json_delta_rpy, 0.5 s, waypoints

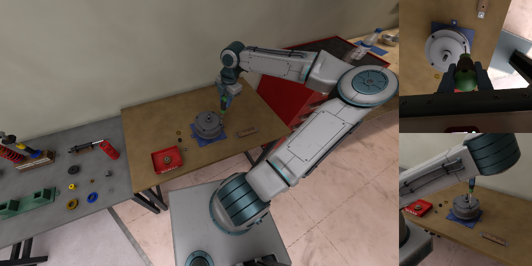R 480 -93 285, 1 -1 -100, -90 -43 0, 31. Base. Head -12 55. Camera -6 135 797, 55 -12 -82, -22 -98 0

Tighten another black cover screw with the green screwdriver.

{"arm": {"position": {"x": 4.8, "y": -4.8, "z": -2.3}, "rotation": {"roll": 0.3, "pitch": 0.0, "yaw": -10.3}, "grip": 0.20}, "head": {"pan": 0.1, "tilt": 0.0}}
